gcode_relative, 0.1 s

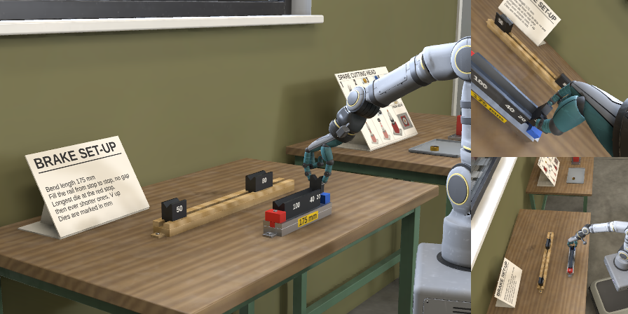R 420 -177 955, 2 7 -100, 93 -36 -1, 16, tips 13 19 104, 13 58 105, 6 37 53. Base. Camera 158 1528 1358, 26 -94 -20, -96 -26 0

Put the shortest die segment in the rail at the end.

G91 G1 X0.0 Y0.0 Z0.0 A0.0 B0.0 C0.0 S1.0
